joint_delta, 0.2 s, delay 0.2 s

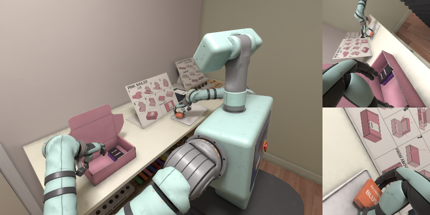R joints 23 79 -26 117 63 -68 56, 480 -374 34, 3 -18 -98, 99 16 0, 48, tips 13 8 105, 18 69 105, 4 69 105. L joints 23 64 4 114 125 -94 -27, 447 299 144, 27 -4 -96, -15 99 -9, 66, tips 12 0 104, 18 -78 106, 4 -79 105. Torso joints 220. Base. Camera -54 492 632, 56 -68 -47, -77 -63 0

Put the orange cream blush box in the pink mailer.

R635527501550667392491485t501509500i500494500m500497499 L501500499499500500500501t500500500i500500500m500500500 B500500500
